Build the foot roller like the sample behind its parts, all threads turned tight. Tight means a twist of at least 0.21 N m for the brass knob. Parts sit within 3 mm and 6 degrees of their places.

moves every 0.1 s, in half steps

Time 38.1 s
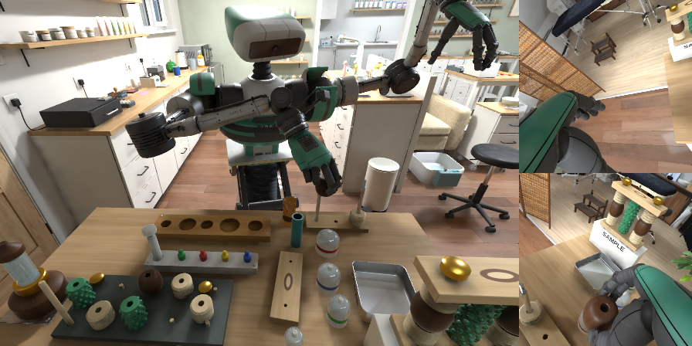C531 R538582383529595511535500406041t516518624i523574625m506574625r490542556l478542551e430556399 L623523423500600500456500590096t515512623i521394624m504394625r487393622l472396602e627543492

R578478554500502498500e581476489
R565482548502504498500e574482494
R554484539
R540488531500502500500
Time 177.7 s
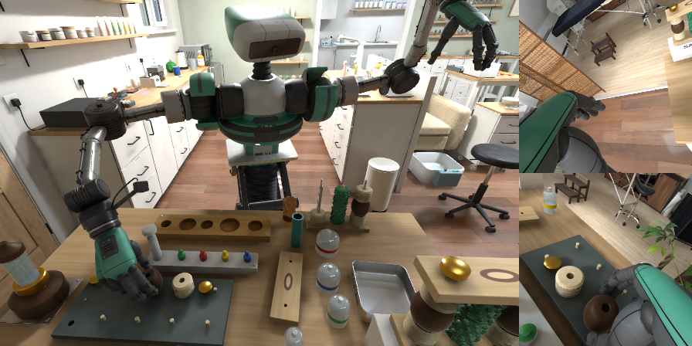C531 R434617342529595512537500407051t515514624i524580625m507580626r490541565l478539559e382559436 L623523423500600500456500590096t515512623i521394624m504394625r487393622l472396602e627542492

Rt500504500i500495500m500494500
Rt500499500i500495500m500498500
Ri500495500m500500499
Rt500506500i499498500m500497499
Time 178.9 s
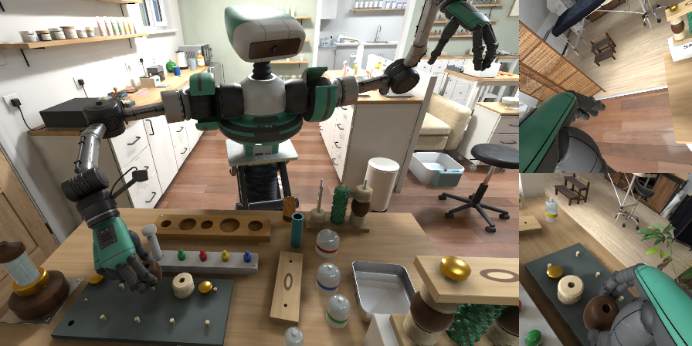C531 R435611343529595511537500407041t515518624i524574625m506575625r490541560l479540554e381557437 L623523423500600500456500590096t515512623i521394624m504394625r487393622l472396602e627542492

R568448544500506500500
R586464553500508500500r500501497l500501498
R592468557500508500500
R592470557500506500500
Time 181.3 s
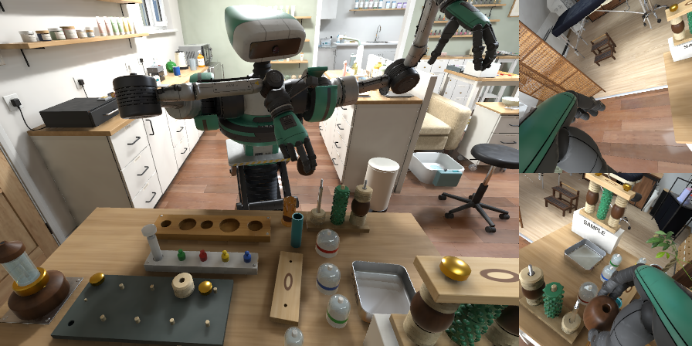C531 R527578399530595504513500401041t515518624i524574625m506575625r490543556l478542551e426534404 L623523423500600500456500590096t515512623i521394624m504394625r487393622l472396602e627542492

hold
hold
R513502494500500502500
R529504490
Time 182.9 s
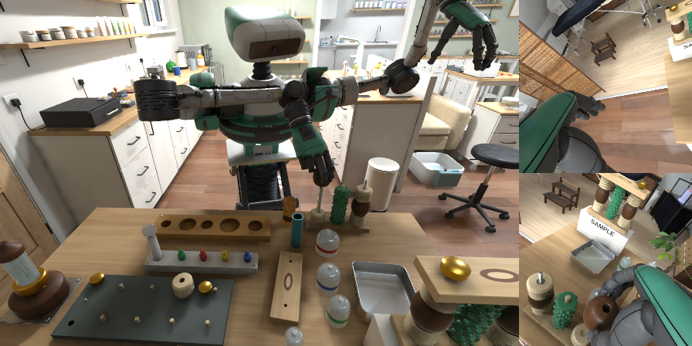C531 R537585395527596503513500401041t515518624i524574625m506575625r490543556l478542551e438536401 L623523423500600500456500590096t515512623i521394624m504394625r487393622l472396602e627542492

R500516500
R500512500
R500510500500500502500
R500508500
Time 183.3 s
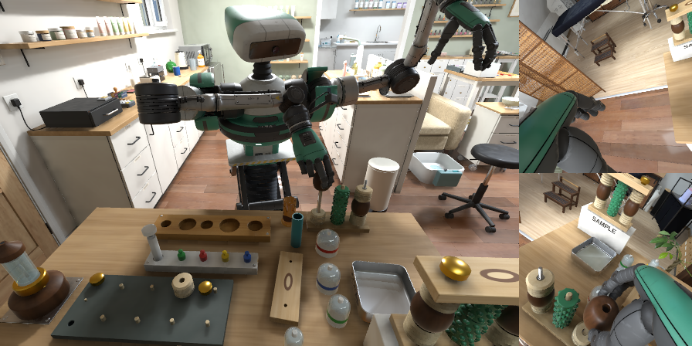C531 R537588395527596503513500401041t515518624i524574625m506575625r490543556l478542551e438537401 L623523423500600500456500590096t515512623i521394624m504394625r487393622l472396602e627542492

hold
hold
hold
R498518500e500500500
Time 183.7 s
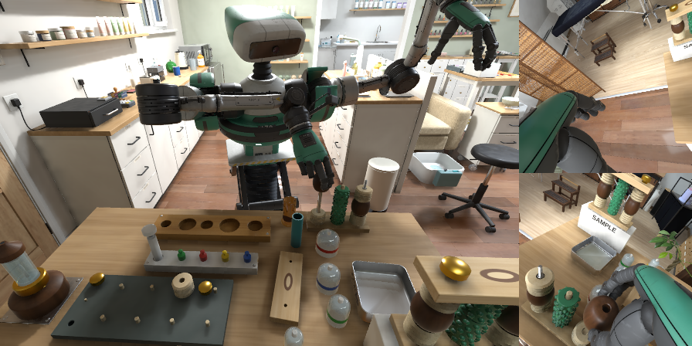C531 R537589395526596504513500401041t515518624i524574625m506575625r490543556l478542551e439538400 L623523423500600500456500590096t515512623i521394624m504394625r487393622l472396602e627542492

R498538500
R500554500
R500556502
R500552502
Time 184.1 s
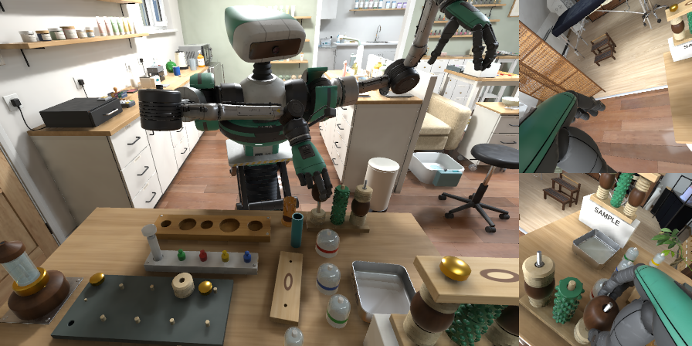C531 R537598395526596504513500401041t515518624i524574625m506575625r490543556l478542551e439541399 L623523423500600500456500590096t515512623i521394624m504394625r487393622l472396602e627543492

R500546500
R500538500
R498532500
R498524500e504508499
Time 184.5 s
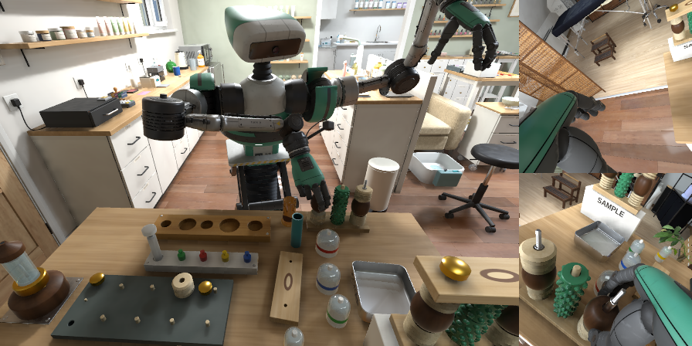C531 R537607395526596504513500401041t515518624i524574625m506575625r490543556l478542551e440546399 L623523423500600500456500590096t515512623i521394624m504394625r487393622l472396602e627543492

R500516500e502502500
R500508500e500496500
hold
hold
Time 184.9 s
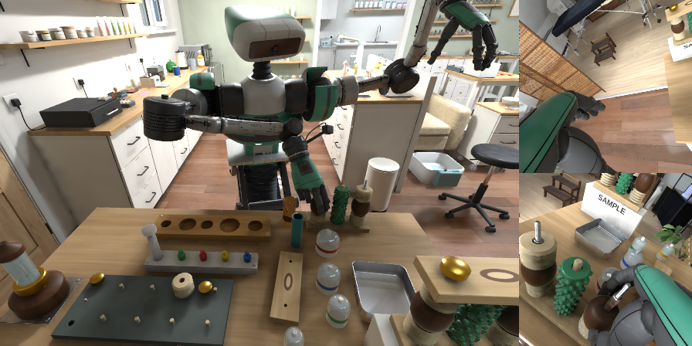C531 R537609395526596503513500401041t515518624i524574625m507575625r490543556l478542551e441546399 L623523424500600500456500590096t515512623i521394624m504394625r487393622l472396602e627542492

R500502500500500500500
hold
R500500500
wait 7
Rt501525494i498488497
Rt500512498i499494499m500493498
Rt500499500i501500500m500500501
Ri500501500m500501500
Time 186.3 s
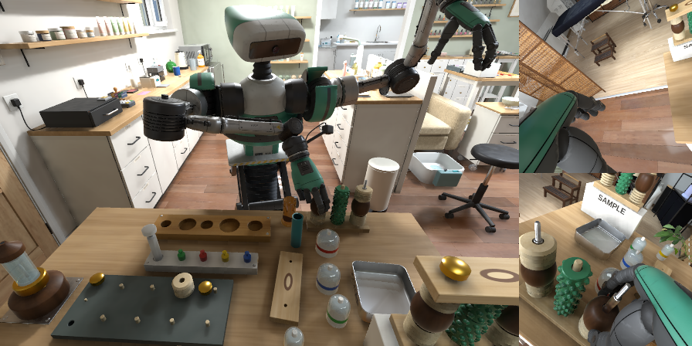C531 R537609395527596504513500401043t515517624i525574625m507575625r490543556l478542551e441546399 L623523423500600500456500590096t515512623i521394624m504394625r487393622l472396602e627542492

R500502502t500499500i500502500m500502500
Rt500499500i500502500m500502500
Rt500497500i500503500m500503500
Rt500494500i500507500m500506500r500499502l500499501
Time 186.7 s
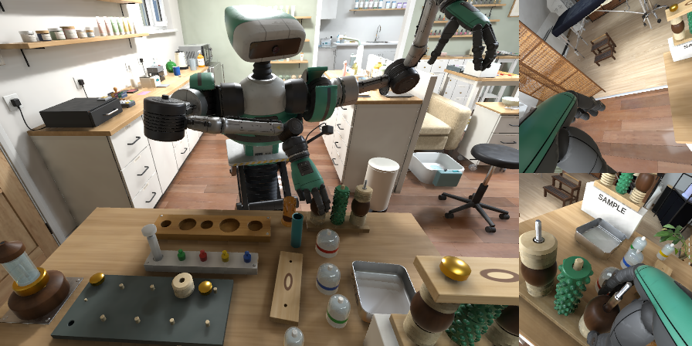C531 R537609395526596504513500401048t515515624i525577625m507578626r490543556l478542551e441546399 L623523423500600500456500590096t515512623i521394624m504394625r487393622l472396602e627542492

Rt500496500i499506500m500504500r500498506l501498505
Rr500499504l500499504
Rr500499507l501499506
hold
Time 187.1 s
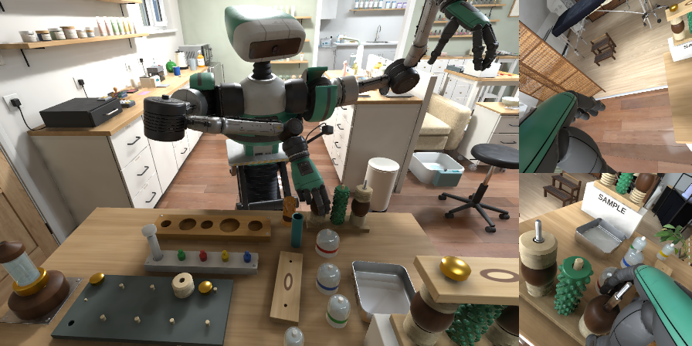C531 R537609395526596504513500401056t515511624i524582625m507582626r490541561l478540556e441546399 L623523423500600500456500590096t515512623i521394624m504394625r487393622l472396602e627542492

R498498500r500499505l501499504
R498486500l500500502
R500470500l500500501
R496448497
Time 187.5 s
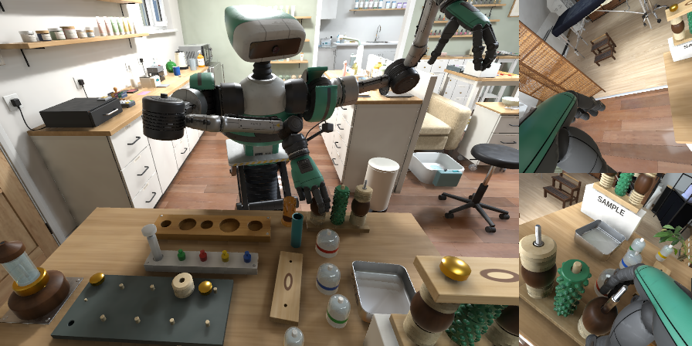C531 R537606395527596503513500401057t515511624i524582625m507582626r490540566l479539559e440545399 L623523423500600500456500590096t515512623i521394624m504394625r487393622l472396602e627542492

R485428490
R463430477500498502500e449468513
R436452460499494506500e426476518
R417480448497492508500e414490523
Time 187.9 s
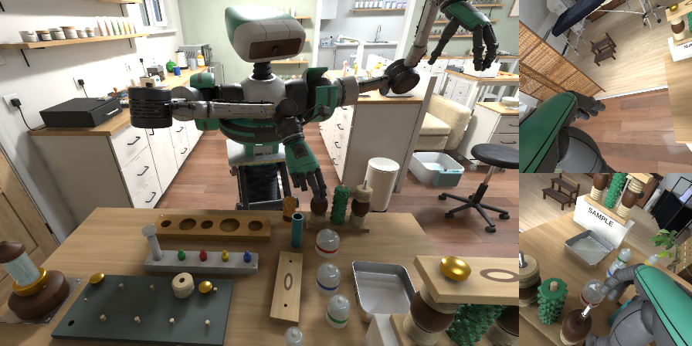C531 R530594391525597503514500401057t515511624i524582625m507582626r490540566l479539559e431539401 L623523424500600500456500590096t515512623i521394624m504394625r487393622l472396602e627543492

R410498443497492510500
R408508441497492508500
R408514443499492508500
R408512443497492508500e422516538
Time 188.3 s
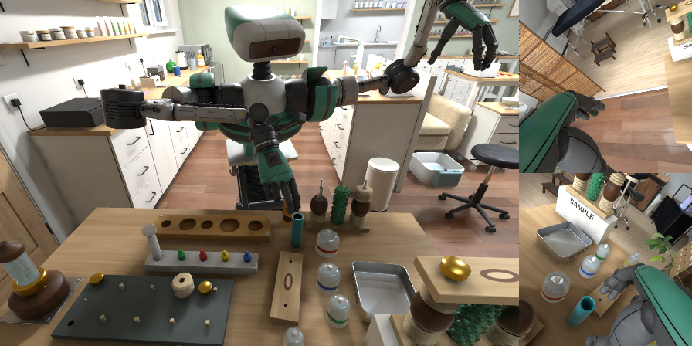C531 R511595379519598503520499402057t515511624i524582625m507582626r490540566l479539559e412542408 L623523423500600500456500590096t515512623i521394624m504394625r487393622l472396602e627543492

R408510443497492510500e429510541
R408512443497492510500e433512543
R408510443497492508500e445516541
R408514443499494508500e447518541
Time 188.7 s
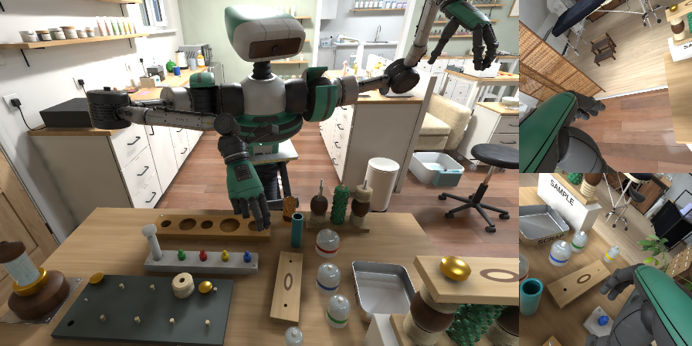C531 R495597369513599503525499403057t515511624i524582625m507582626r490540566l479539559e399545416 L623523423500600500456500590096t515512623i521394624m504394625r487393622l472396602e627542492

R408512443499494508500e458512538
R408512443497492510500e460512537
R408512445497492510500
R410510445497492508500
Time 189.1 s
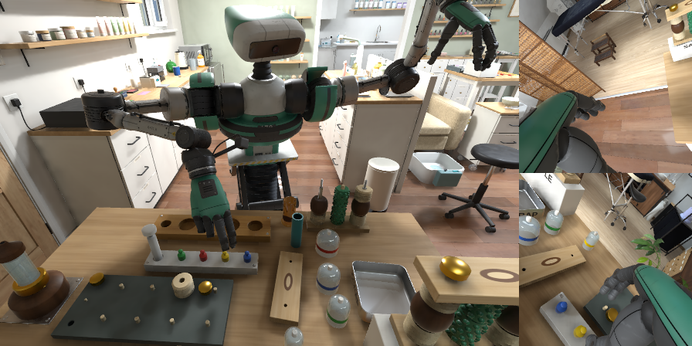C531 R474600357507600502531500405057t515511624i524582625m507582626r490540566l479539559e391548424 L623523423500600500456500590096t515512623i521394624m504394625r487393622l472396602e627543492

R412510447497492508500
R421508452497494508500
R434508460499494506500
R448506468499496504500
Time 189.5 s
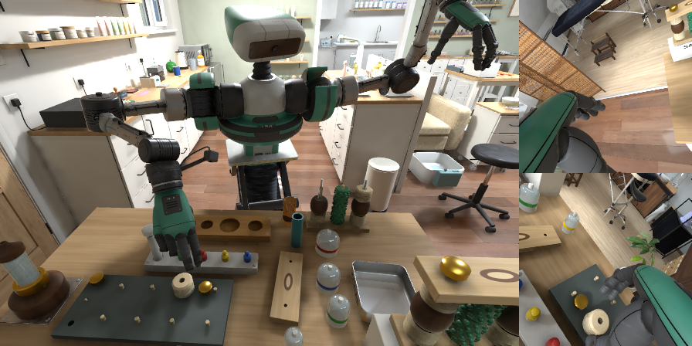C531 R457602347502600501536500407057t515511624i524582625m507582626r490540566l479539559e387550428 L623523423500600500456500590096t515512623i521394624m504394625r487393622l472396602e627542492

R461504477499498504500
R476502485
hold
hold
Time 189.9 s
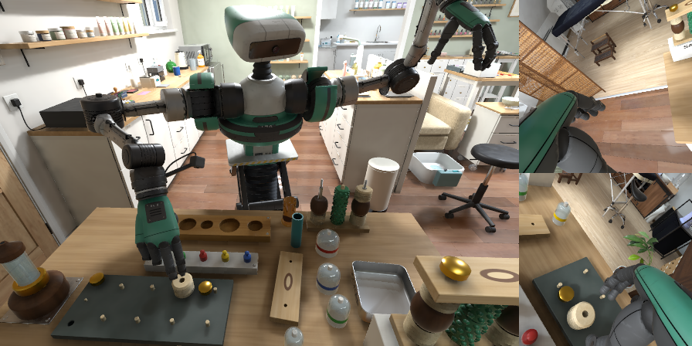C531 R452603343500600500537500407057t515511624i524582625m507582626r490540566l479539559e386551429 L623523423500600500456500590096t515512623i521394624m504394625r487393622l472396602e627542492

hold
hold
R500502500500498500500t500501500i500499500m500499500
R503518496t500503500m500498499
R507538491t500511500i500495500m500495499r500500498l500500499e509498489
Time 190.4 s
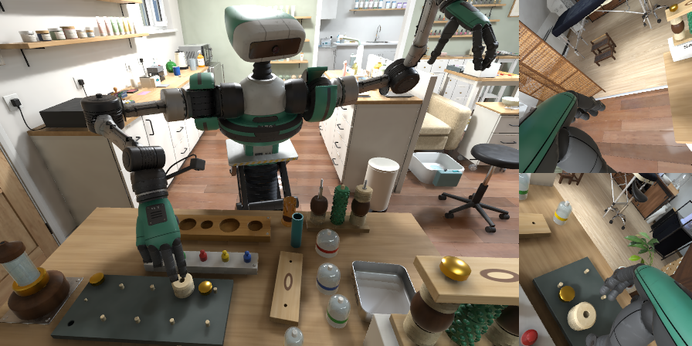C531 R452604343500600500538500407055t515512624i524582625m507581625r490540566l479539559e387551429 L623523423500600500456500590096t515512623i521394624m504394625r487393622l472396602e627542492

R507550491t500503500i500499500m500498500r499500500l501500500
R507548491t500511499i499494500m500494500r500500498l500500499
R501548496t500497500i499500500m500501500r500500501l500500501
R502538498i500501500
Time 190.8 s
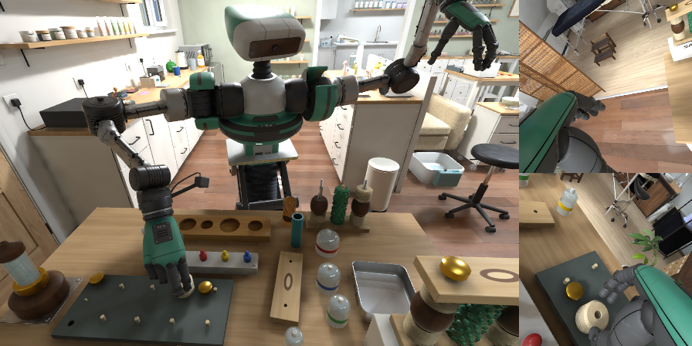C531 R453614341500600500538500407041t515520624i523577625m507576625r490540565l479539559e388552426 L623523423500600500456500590096t515512623i521394624m504394625r487393622l472396602e627542492

R500528500i501502500
R500522502
hold
hold
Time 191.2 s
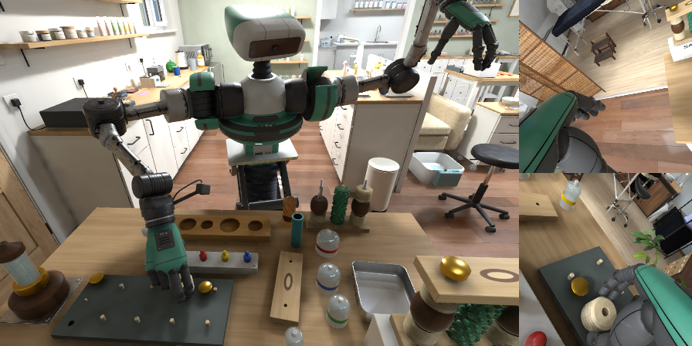C531 R453619342500600500537500407050t515515624i524579625m507579625r490540566l479539560e389554426 L623523423500600500456500590096t515512623i521394624m504394625r487393622l472396602e627542492

hold
R500500500t500504500i500497500m500498500
Rt500506500i500495500m500495500
Ri500495500
Rt500504500i500495500m500496500
Rt500504500i500495500m500496500
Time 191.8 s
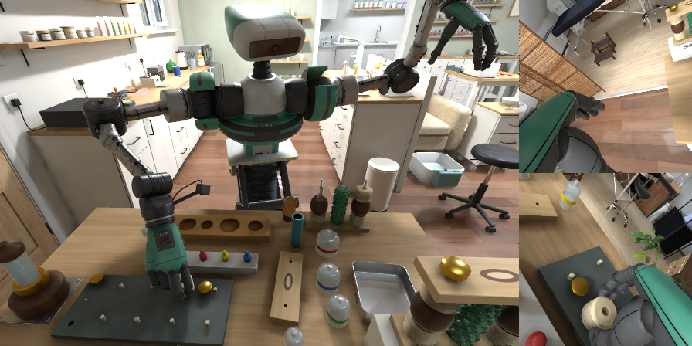C531 R453619341500600500537500407040t515520624i524574625m507575625r490540566l479539560e389554426 L623523423500600500456500590096t515512623i521394624m504394625r487393622l472396602e627542492

Ri499498500m500499500
Rt501513498i499494499m499495499r500500498l500500498
Rt502523494i499490498m499491497r500500497l501500497
R500496500t502525493i499488497m499489496r500500497
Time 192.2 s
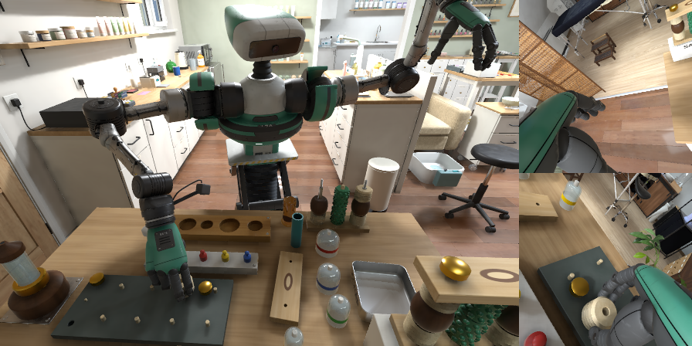C531 R453619341500600500537500407037t515522624i524573626m506574625r490540564l479539558e389554426 L623523423500600500456500590096t515512623i521394624m504394625r487393622l472396602e627542492

R500482500t502526493i498485497m500486496r500500497l501501497
R502462502t502525493r500500497
R513440510r500500497l500500498
R529430524500502500500r500500497l500500498
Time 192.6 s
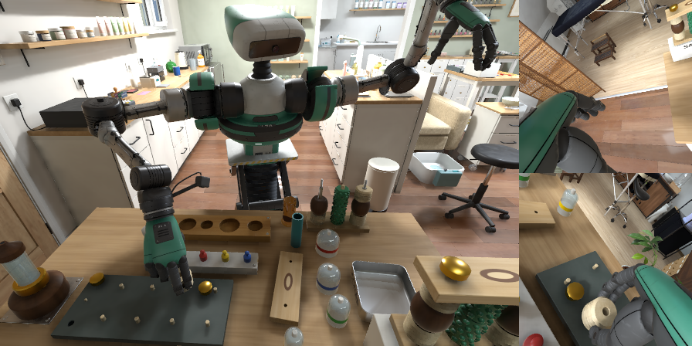C531 R454612342500600500538500407036t515522624i524572626m506573625r490540561l479540555e388552426 L623523423500600500456500590096t515512623i521394624m504394625r487393622l472396602e627542492

R554438543500506500500
R572454559500508500500r500501497l500501498e509478491
R583464566500508500500e518478482
R585466568500508500500e523474477
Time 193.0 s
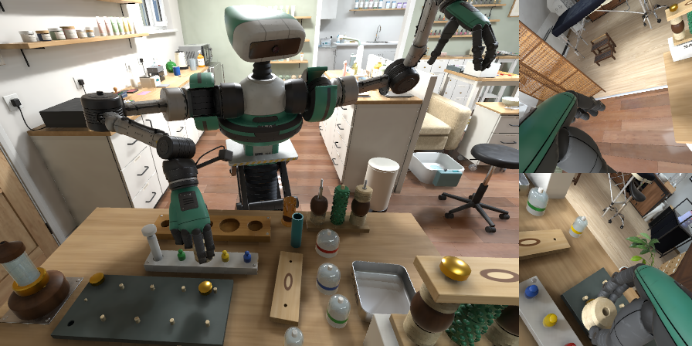C531 R467602353500600500533500406036t515522624i524572626m506573625r490541558l479541553e390548425 L623523423500600500456500590096t515512623i521394624m504394625r487393622l472396602e627543492

R585466568500508500500t502526492r499501499l500501498
R584466570500508500500
R586468570502508500500
R585466568502508500500r500502499
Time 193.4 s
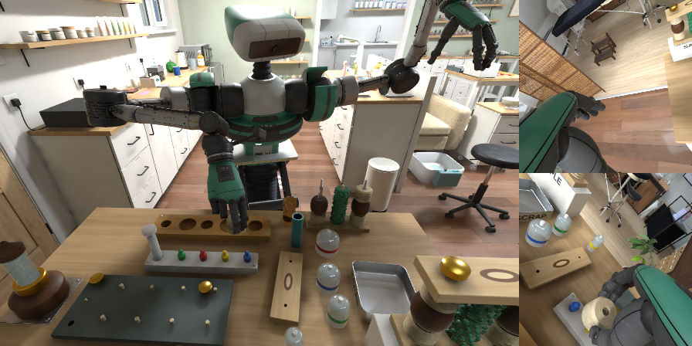C531 R484595367500600500527500404036t515522624i524572626m506573625r490541557l478542551e397543418 L623523424500600500456500590096t515512623i521394624m504394625r487393622l472396602e627542492

R585468568502508500500e561464460
R586468570500508498500e570458463
R586466570500506498500
R586466570500506500500
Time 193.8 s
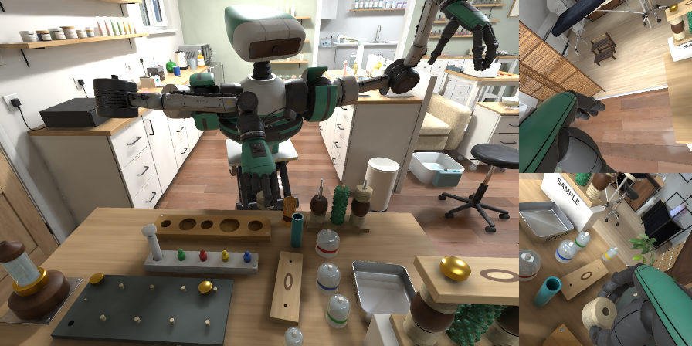C531 R502589380500600499522499402036t515522624i524572626m506573625r490543556l478542551e411536410 L623523423500600500456500590096t515512623i521394624m504394625r487393622l472396602e627542492

R584468570502508500500
R579470566502508500500e594462480
R572472561500506500500e589464488
R563474554500506500500e580470494
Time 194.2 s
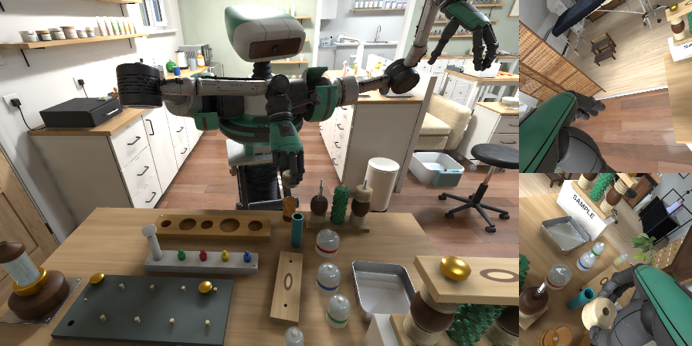C531 R518582393499600500517500401036t515522624i524572626m506573625r490543556l478542551e430528405 L623523423500600500456500590096t515512623i521394624m504394625r487393622l472396602e627542492

R552480546e564478498
R543482537502504498500e553482501
R532488526
R523488519500502500500
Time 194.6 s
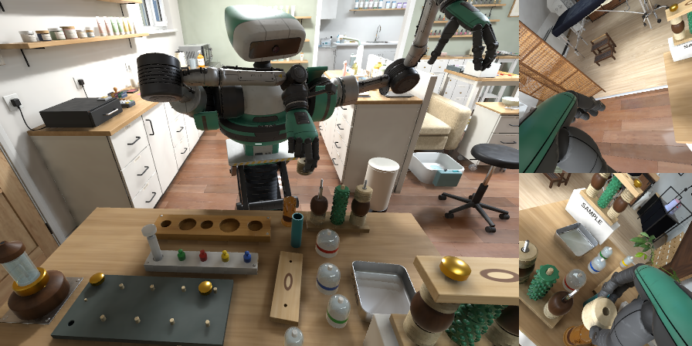C531 R527579401500600500514500401036t515522624i524572626m506573625r490543556l478542551e441524405 L623523423500600500456500590096t515512623i521394624m504394625r487393622l472396602e627542492

R513494510
hold
hold
hold
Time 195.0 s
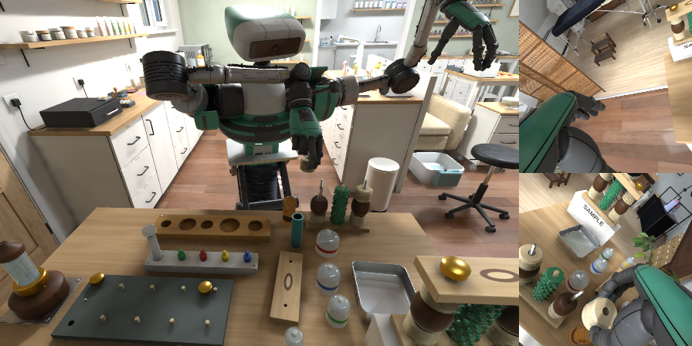C531 R529578402499600500513500401036t515522624i524572626m506573625r490543556l478542551e444524405 L623523423500600500456500590096t515512623i521394624m504394625r487393622l472396602e627542492

R498500500
R502500500
R511502491
R522504483498500500500
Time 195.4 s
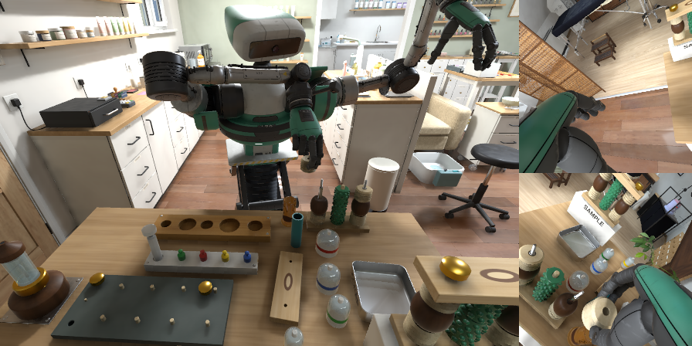C531 R530578402500600500514500401036t515522624i524572626m506573625r490543556l478542551e445524405 L623523423500600500456500590096t515512623i521394624m504394625r487393622l472396602e627542492

R527504478
R530504480
R524504481
R518504486498500500500
